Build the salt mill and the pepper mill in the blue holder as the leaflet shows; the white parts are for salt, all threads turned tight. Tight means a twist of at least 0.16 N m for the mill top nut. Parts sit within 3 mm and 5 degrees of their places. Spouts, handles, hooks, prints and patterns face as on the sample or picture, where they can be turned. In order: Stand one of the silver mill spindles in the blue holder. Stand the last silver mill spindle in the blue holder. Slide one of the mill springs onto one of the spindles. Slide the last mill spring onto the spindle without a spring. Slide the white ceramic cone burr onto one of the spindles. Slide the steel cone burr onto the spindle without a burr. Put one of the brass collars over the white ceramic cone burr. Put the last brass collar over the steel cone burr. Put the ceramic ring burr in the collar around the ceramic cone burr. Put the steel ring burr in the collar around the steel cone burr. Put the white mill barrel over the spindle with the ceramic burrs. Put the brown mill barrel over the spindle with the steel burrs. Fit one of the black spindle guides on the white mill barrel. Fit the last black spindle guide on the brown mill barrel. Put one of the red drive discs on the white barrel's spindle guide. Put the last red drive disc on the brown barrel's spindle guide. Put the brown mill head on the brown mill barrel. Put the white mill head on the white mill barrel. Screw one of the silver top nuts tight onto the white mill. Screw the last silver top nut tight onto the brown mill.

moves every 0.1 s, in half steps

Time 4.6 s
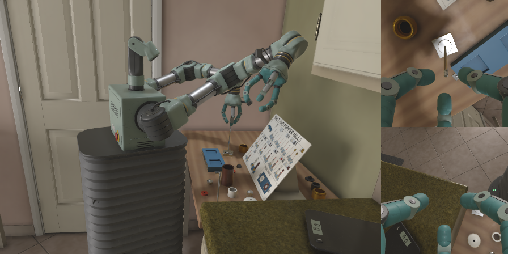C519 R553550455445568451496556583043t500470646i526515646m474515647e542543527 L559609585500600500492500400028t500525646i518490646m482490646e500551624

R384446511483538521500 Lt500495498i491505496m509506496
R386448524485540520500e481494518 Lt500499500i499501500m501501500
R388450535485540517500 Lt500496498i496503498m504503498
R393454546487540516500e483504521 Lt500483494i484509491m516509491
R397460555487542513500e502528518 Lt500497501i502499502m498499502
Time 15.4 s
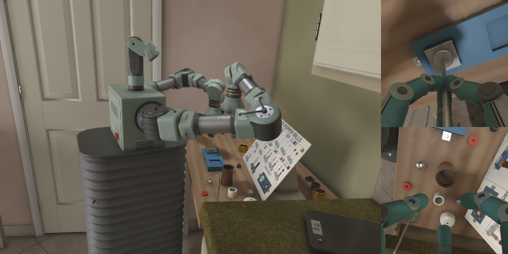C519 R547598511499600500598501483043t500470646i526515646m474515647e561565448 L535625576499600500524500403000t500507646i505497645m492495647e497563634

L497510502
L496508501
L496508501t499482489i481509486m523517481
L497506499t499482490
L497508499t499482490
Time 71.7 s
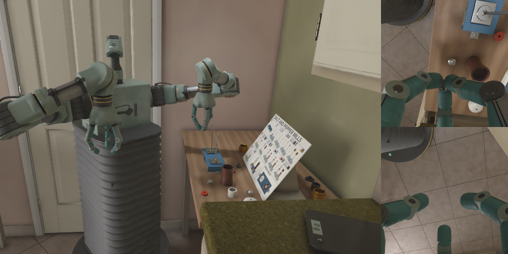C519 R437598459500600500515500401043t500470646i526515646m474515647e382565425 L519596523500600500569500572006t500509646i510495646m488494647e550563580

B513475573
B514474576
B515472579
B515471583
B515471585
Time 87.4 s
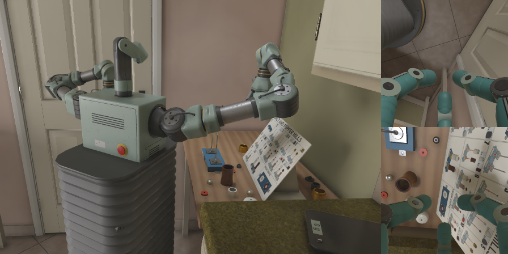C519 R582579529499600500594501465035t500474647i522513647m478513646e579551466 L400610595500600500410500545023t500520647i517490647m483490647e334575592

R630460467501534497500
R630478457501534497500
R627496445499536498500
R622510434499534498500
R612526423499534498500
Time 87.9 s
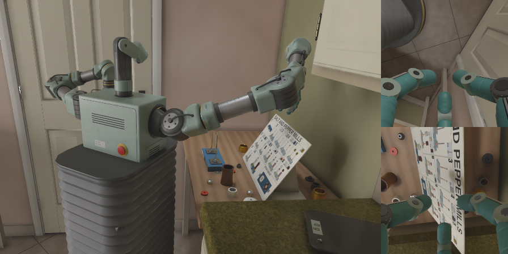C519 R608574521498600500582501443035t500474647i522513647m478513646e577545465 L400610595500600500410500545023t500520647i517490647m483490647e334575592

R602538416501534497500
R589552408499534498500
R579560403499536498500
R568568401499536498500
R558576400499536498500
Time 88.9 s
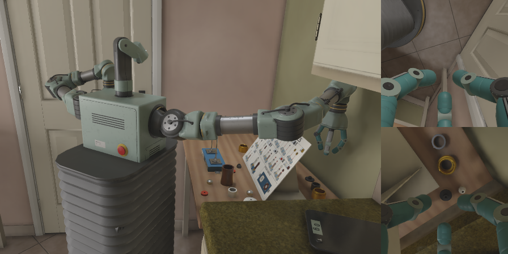C519 R636604483500600500546501411035t500474647i522513647m478513646e579568448 L400610595500600500410500545023t500520647i517490647m483490647e334575592

R512608419499532498500
R508614427500528500500
R505620433500522500500
R502622443500514500500e481554457
R498622455499508498500e482528459
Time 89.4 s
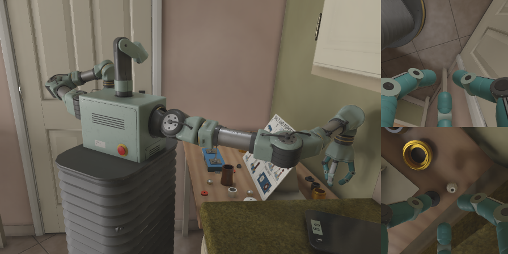C519 R639628469500600500528501404035t500474647i522513647m478513646e577585439 L400610595500600500410500545023t500520647i517490647m483490647e334575592

R497612468e484514470
R497600478e491508480
R497568488502502499500
hold
hold
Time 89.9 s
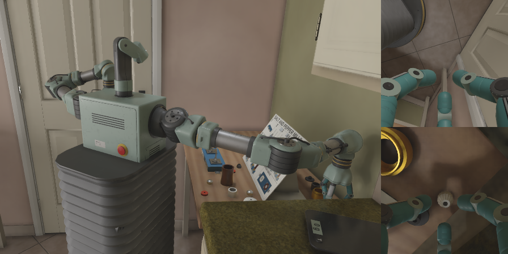C519 R639645465500600500526500404035t500474647i522513647m478513646e575587435 L400610595500600500410500545023t500520647i517490647m483490647e334575592

hold
hold
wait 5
R498496501
R496500505
R496504508
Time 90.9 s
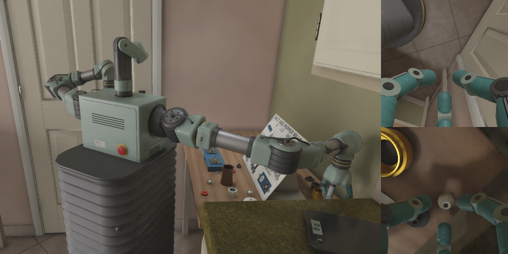C519 R638646465500600500527500404035t500474647i522513647m478513646e575587435 L400610595500600500410500545023t500520647i517490647m483490647e334575592

R494506509
R495508506
R495508503
R496510501
R497510499
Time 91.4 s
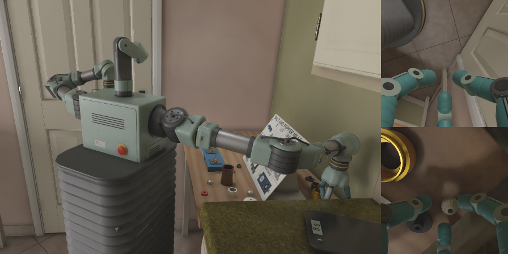C519 R638648466500600500527500404035t500474647i522513647m478513646e575587435 L400610595500600500410500545023t500520647i517490647m483490647e334575592

R497510499500500500500
R497510499e505490504
R497510499
R497512499
R497512499
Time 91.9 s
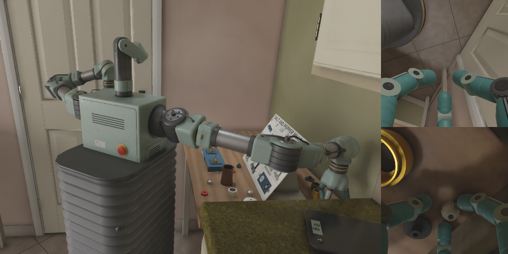C519 R638651467500600500527500404035t500474647i522513647m478513646e575586436 L400610595500600500410500545023t500520647i517490647m483490647e334575592

R497510499
R499508498
hold
R497496499
hold
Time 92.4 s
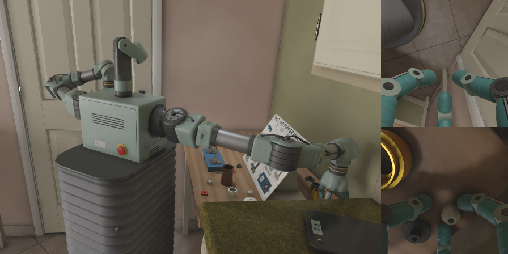C519 R638652467500600500527500404035t500474647i522513647m478513646e575586436 L400610595500600500410500545023t500520647i517490647m483490647e334575592

hold
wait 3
Rt500502500i499499500m501500500
R498496497t500510500i491494500m508496500
Rt500502499i497498499m502499499
Rt500505498i492495497m507496498
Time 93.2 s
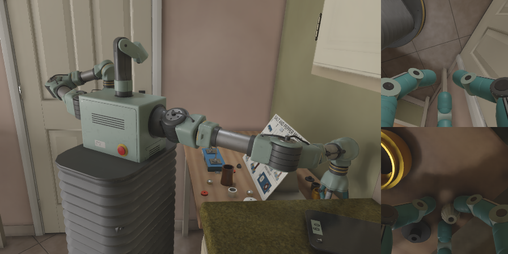C519 R638652466500600500527500404024t500480646i518510647m482511646e575586436 L400610595500600500410500545023t500520647i517490647m483490647e334575592

R497496499t500505498i493496496m507496497
hold
Ri494498498
hold
hold
hold
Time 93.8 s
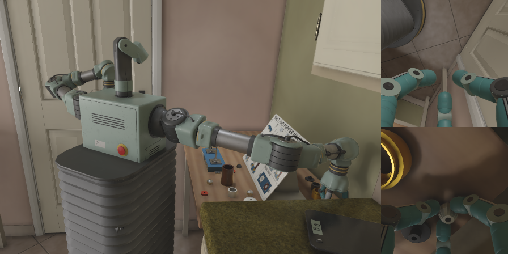C519 R638652466500600500527500404018t500485644i516507645m483508645e575586436 L400610595500600500410500545023t500520647i517490647m483490647e334575592

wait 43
R497488499
R497474499
R496448501
R496420505500502500500
R496394515
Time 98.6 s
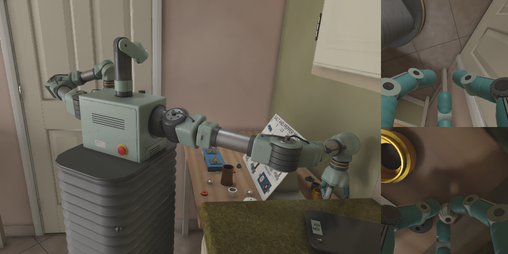C519 R638646467500600500526500404018t500485644i516507645m483508645e575586435 L400610595500600500410500545023t500520647i517490647m483490647e334575592

R496376527500504500500
R494368541500506500500
R491366554498508501500
R487372569498508501500
R485378581498508501500
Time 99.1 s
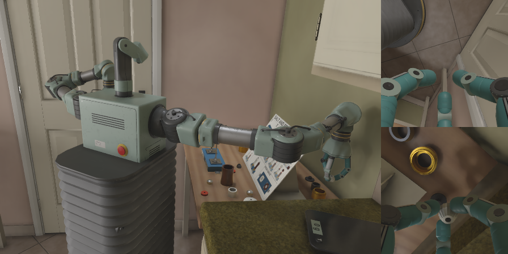C519 R637621475500600500522500403018t500485644i516507645m483508645e578579442 L400610595500600500410500545023t500520647i517490647m483490647e334575592

R479386590500508500500
R473392596500508500500e517434568
R468400602500508500500e511426565
R464404604500508500500e507418568
R458410606500508500500e503418568
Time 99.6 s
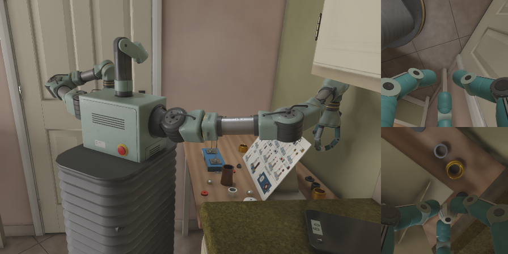C519 R633600495500600500517500401018t500485644i516507645m483508645e581567455 L400610595500600500410500545023t500520647i517490647m483490647e334575592

R452416608500508500500e496416568
R446424609500508500500e493424568
R440430611500510500500e490432570
R433436611502508499500e492446571
R427442613502508499500e491454572
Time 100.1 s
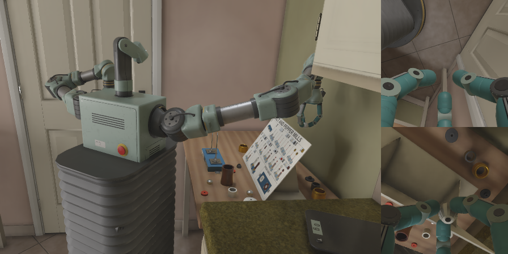C519 R622585518500600499511499401018t500485644i516507645m483508645e580552468 L400610595500600500410500545023t500520647i517490647m483490647e334575592

R420450610500508500500e487456569
R413454607500508500500
R408462604500508500500
R402468601501508502500
R397474597501508502500
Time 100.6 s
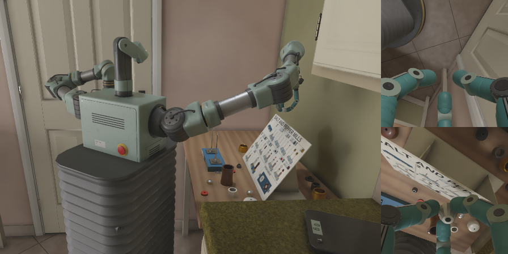C519 R605577540500600499505499400018t500485644i516507645m483508645e577544481 L400610595500600500410500545023t500520647i517490647m483490647e334575592

R392480593501508502500
R387486587500508500500
R384494582500508500500
R378500576502508499500
R376508570503508501500
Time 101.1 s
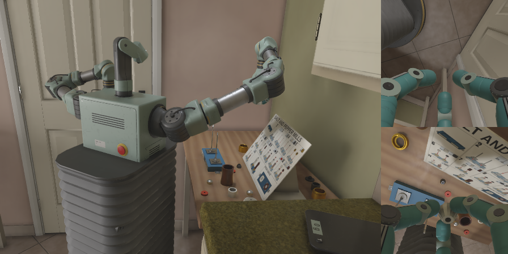C519 R583574558500600499500499400018t500485644i516507645m483508645e575542494 L400610595500600500410500545023t500520647i517490647m483490647e334575592

R373516562501508502500e493526568
R371524556501508502500
R371534549501508502500
R372542544501508502500
R376556534
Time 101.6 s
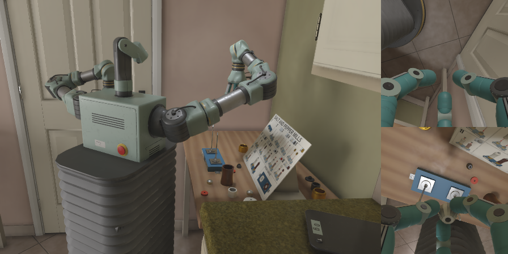C519 R557580570500600500494500400018t500485644i516507645m483508645e573548507 L400610595500600500410500545023t500520647i517490647m483490647e334575592

R379568529500506500500
R393582520
R408594514
R434596506
R460588501
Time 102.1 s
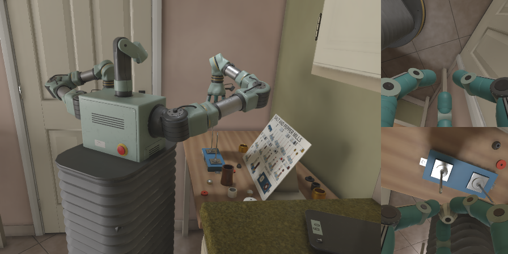C519 R535597575501600499492499400018t500485644i516507645m483508645e572560520 L400610595500600500410500545023t500520647i517490647m483490647e334575592

R481562496
R492534496
R498512497501500502500
hold
R501498497
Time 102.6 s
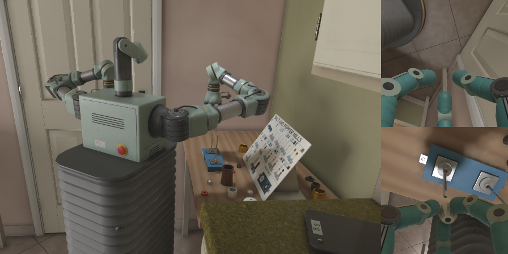C519 R533605575500600500492500400018t500485644i516507645m483508645e572567521 L400610595500600500410500545023t500520647i517490647m483490647e334575592

hold
hold
hold
R502498496
hold
hold
hold
hold
R501498497
hold
hold
hold
R501498497
hold
hold
hold
R501498497
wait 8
R502498499
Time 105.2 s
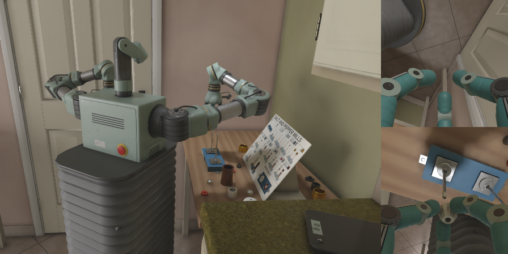C519 R533605575500600500492500400018t500485644i516507645m483508645e573567521 L400610595500600500410500545023t500520647i517490647m483490647e334575592

R506500501
R508502504
R509504506
R510504508
R509504506
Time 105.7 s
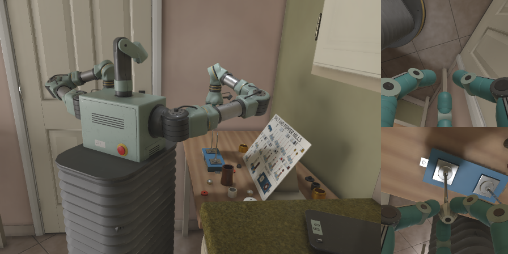C519 R535606576500600500492500400018t500485644i516507645m483508645e573567521 L400610595500600500410500545023t500520647i517490647m483490647e334575592

R508506504
R506508501
R503508501e499514506
R502508499
R501506497
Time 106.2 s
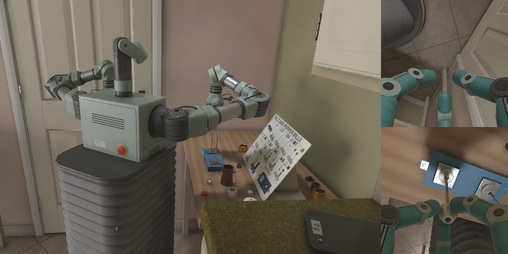C519 R536608577500600500492500400018t500485644i516507645m483508645e573569521 L400610595500600500410500545023t500520647i517490647m483490647e334575592

R501506497
R501506497
R501508497
hold
hold
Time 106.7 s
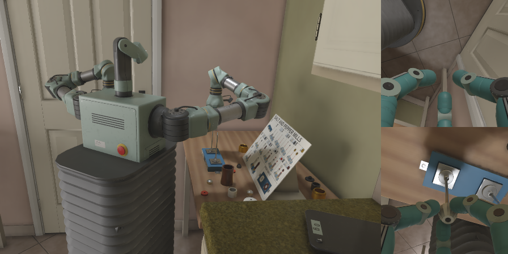C519 R536610577500600500492500400018t500485644i516507645m483508645e573571521 L400610595500600500410500545023t500520647i517490647m483490647e334575592

hold
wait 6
R499516498
R499536498
R499554498491500501500
R500558500482500502500
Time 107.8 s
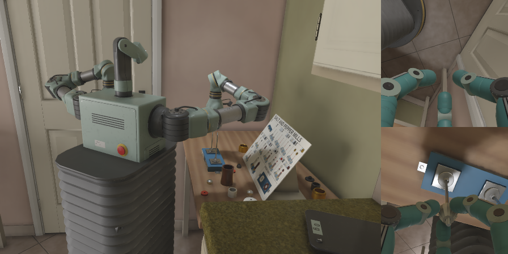C519 R536616577500600498492498400018t500485644i516507645m483508645e573574521 L400610595500600500410500545023t500520647i517490647m483490647e334575592

R501556502471500503500
R499554503463500503500
R499552503459500504500
R499552503456500503500
R501554502458500502500
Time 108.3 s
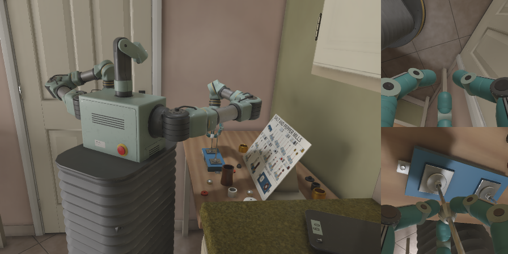C519 R536627578497596471492471405018t500485644i516507645m483508645e568576530 L400610595500600500410500545023t500520647i517490647m483490647e334575592

R501554502461500503500
R500556500
R500554500487500502500
R501548497
R501538497
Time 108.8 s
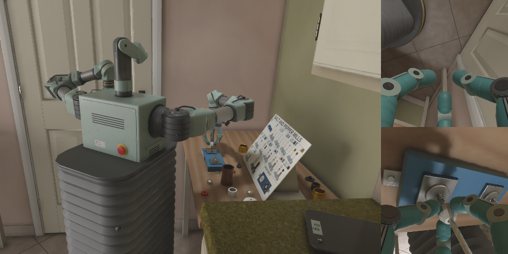C519 R536638578496590457493457410018t500485644i516506645m483508645e563580537 L400610595500600500410500545023t500520647i517490647m483490647e334575592

R501522497
hold
R501502497
hold
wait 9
R501496497499500498500t500497500i497501499m503500499
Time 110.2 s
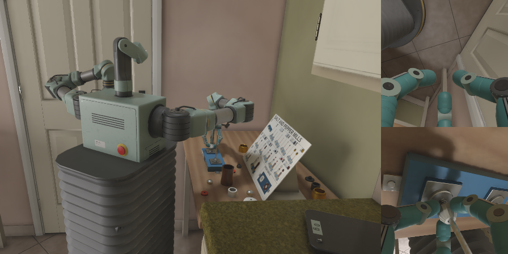C519 R536641578496590457493457410018t500485644i516506645m483508645e563582537 L400610595500600500410500545023t500520647i517490647m483490647e334575592

R501494497t500493502i503504501m498503501
Rt500490502i506506501m495505501
R501494497t500492502i506506501m495505501
R501490497
R501468497t500498500m498501500
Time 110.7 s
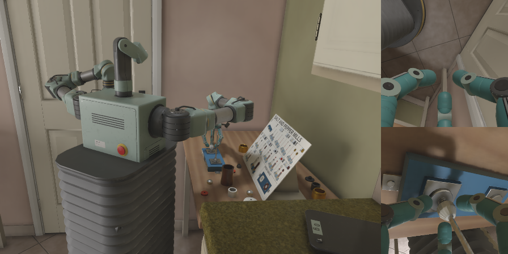C519 R536640578497590457492457410034t500475647i522512646m478513647e562581537 L400610595500600500410500545023t500520647i517490647m483490647e334575592

R501440497e499468498
R499404498
R499378498
R499360498
R499356496e476380497
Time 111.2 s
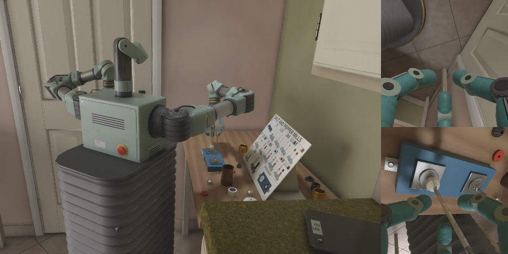C519 R536622578497590457492457410036t500474646i523513646m478513646e562568537 L400610595500600500410500545023t500520647i517490647m483490647e334575592

R503370493503496501500e474380491
R508390487503490501500
R520428476507478500500
R530464465510470500500
R538496457513462501500
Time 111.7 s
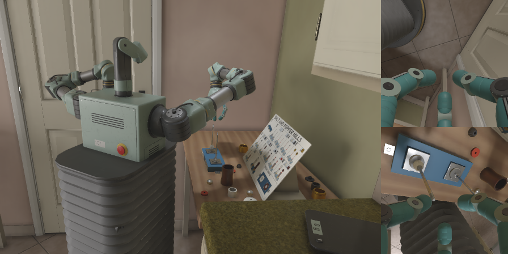C519 R538602575501592460501460408036t500474646i523513646m478513646e560550532 L400610595500600500410500545023t500520647i517490647m483490647e334575592

R542518455514458503500
R542528455514454503500
R538536457515454504500
R537538458515454504500
R535542459516454506500
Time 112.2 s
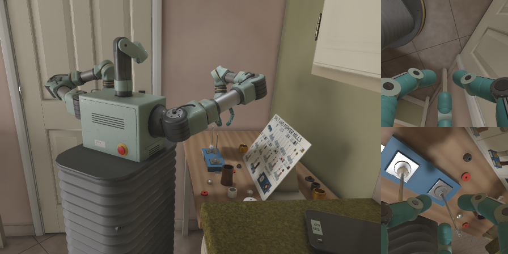C519 R546608567510595471530470410036t500474646i523513646m478513646e569552520 L400610595500600500410500545023t500520647i517490647m483490647e334575592

R536542461514454507500
R536544461514454507500
R535546462513454508500
R535546462513454508500e535548438
R533548463511454509500
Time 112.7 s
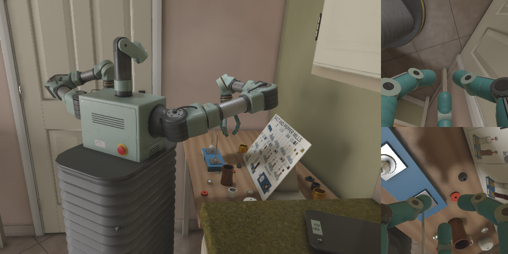C519 R554617560512598484560480422036t500474646i523513646m478513646e577559506 L400610595500600500410500545023t500520647i517490647m483490647e334575592

R533548463512456511500
R532550466511456512500
R531550467511456512500
R529552468511454512500
R529554468509454513500
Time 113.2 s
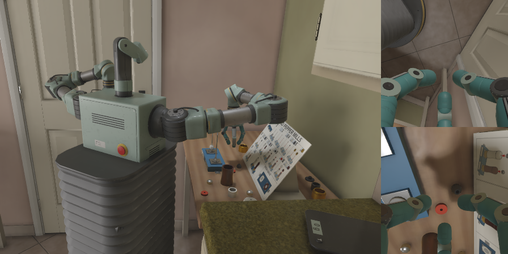C519 R560628554507600495582491444036t500474646i523513646m478513646e583568492 L400610595500600500410500545023t500520647i517490647m483490647e334575592

R531560467506456513500
R533568467506460513500
R529574471504472509500
R520570476503484505500
R511550485
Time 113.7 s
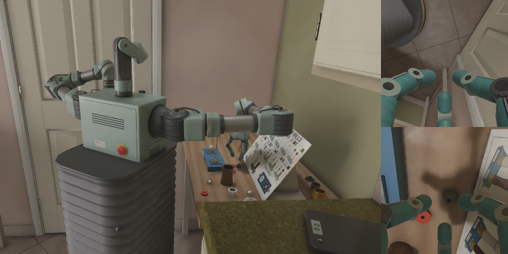C519 R566642548500600500594500466036t500474646i523513646m478513646e585576481 L400610595500600500410500545023t500520647i517490647m483490647e334575592

hold
hold
hold
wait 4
R498498501
hold
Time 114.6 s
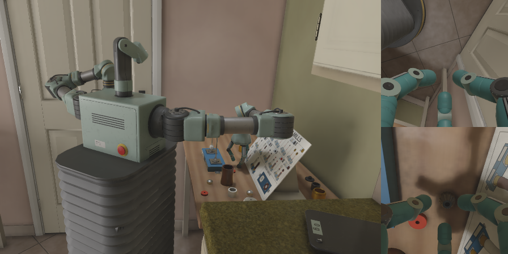C519 R567645548500600500594500467036t500474646i523513646m478513646e585578480 L400610595500600500410500545023t500520647i517490647m483490647e334575592

hold
hold
hold
R496498498
R494502499
R493506500
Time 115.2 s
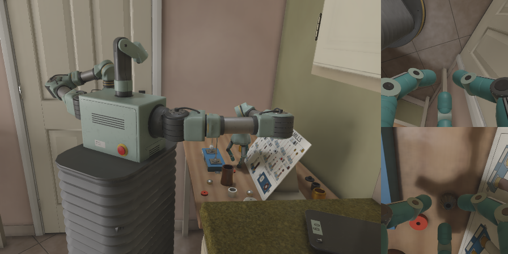C519 R566646548500600500594500466036t500474646i523513646m478513646e585578480 L400610595500600500410500545023t500520647i517490647m483490647e334575592

R493510500
R496510501
R497512499
R499510498
R499512498
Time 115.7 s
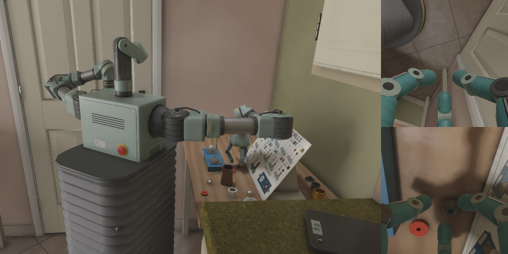C519 R566648548500600500594500467036t500474646i523513646m478513646e585579481 L400610595500600500410500545023t500520647i517490647m483490647e334575592

R499512498
R499512498
R499512498
R499510498
R499510498
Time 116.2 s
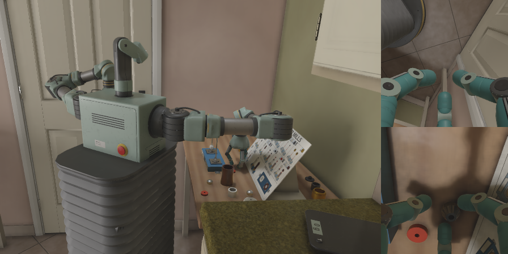C519 R566651548500600500594500467036t500474646i523513646m478513646e585580482 L400610595500600500410500545023t500520647i517490647m483490647e334575592

R499512498
R499510498
hold
R499498498
hold
hold
Ri500499501m500500501
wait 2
Rt500504500i496497500m504498500
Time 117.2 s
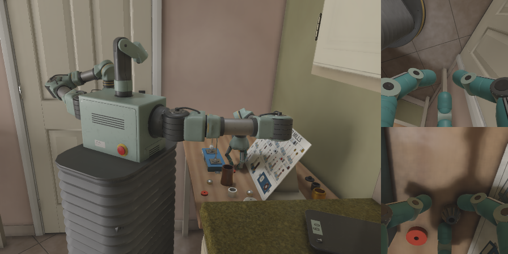C519 R566652548500600500594500467035t500474646i522513647m478513647e585581482 L400610595500600500410500545023t500520647i517490647m483490647e334575592

Rt500511500i490494500m510494500
R499498498t500503499i495497498m505497498
Rt500505498i491495496m508495496
Rt500503498m508496496
Rt500505499i492497497
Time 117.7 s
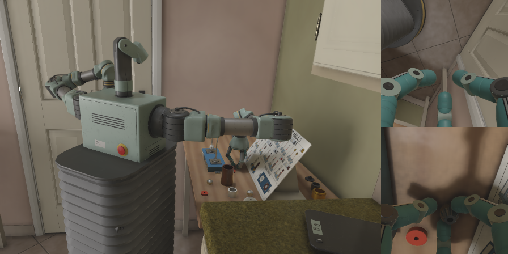C519 R566652548500600500594500467020t500482645i516507645m483508646e585581482 L400610595500600500410500545023t500520647i517490647m483490647e334575592

Ri493498498
Rt500501500
hold
hold
hold
